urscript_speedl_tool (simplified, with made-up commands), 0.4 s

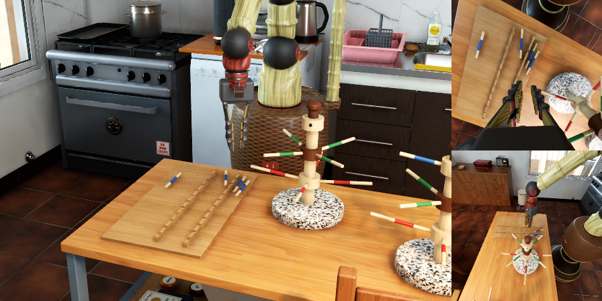R 31 608 1546, 1 100 -4, 99 0 12, 20. Base. Camera 795, 0 38 92, 100 0 0

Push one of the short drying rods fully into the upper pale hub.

speedl(in_tool([0.172, -0.031, 0.152, 0.00, 0.06, 0.18]), a=5)
rq_move(217)
set_base([0.000, 0.000, 0.000])
